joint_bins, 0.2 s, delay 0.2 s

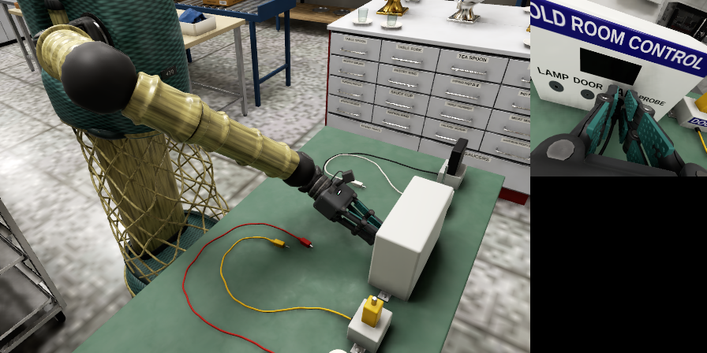R joints 104 24 43 99 14 57 125, 933 -93 933, 90 0 -43, 0 -100 -1, 13. Torso joints 709. Camera 1129 -726 1583, -50 62 -60, 81 59 -6

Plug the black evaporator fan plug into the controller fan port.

128 128 128 128 128 128 128 68 128
